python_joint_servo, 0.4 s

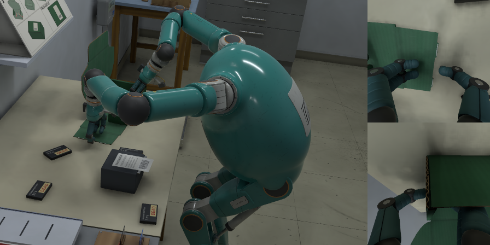R joints 121 66 -87 140 58 -83 12, 467 -112 27, 52 4 -85, -7 100 0, 5, tips 0 -11 128, 12 11 130, -12 10 130. L joints 106 88 -73 116 -81 77 144, 480 258 14, 0 -12 -99, -3 99 -12, 35, tips 0 27 129, 12 -25 131, -12 -26 131. Torso joints 294. Base. Camera -104 1819 972, 15 -87 -46, -97 -23 11
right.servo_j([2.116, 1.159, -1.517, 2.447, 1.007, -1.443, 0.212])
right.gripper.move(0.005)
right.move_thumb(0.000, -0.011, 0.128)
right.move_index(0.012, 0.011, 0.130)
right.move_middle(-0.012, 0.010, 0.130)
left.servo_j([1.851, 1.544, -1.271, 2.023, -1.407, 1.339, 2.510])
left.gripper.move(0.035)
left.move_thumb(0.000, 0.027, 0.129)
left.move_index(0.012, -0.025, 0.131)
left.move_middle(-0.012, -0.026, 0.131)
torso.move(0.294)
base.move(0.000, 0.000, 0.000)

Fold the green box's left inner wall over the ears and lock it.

right.servo_j([2.105, 1.155, -1.525, 2.441, 0.996, -1.436, 0.208])
right.gripper.move(0.000)
right.move_thumb(0.000, 0.001, 0.120)
right.move_index(0.012, 0.001, 0.124)
right.move_middle(-0.012, -0.001, 0.124)
left.servo_j([1.870, 1.501, -1.322, 1.984, -1.423, 1.313, 2.483])
left.move_index(0.012, -0.026, 0.131)
left.move_middle(-0.012, -0.027, 0.130)
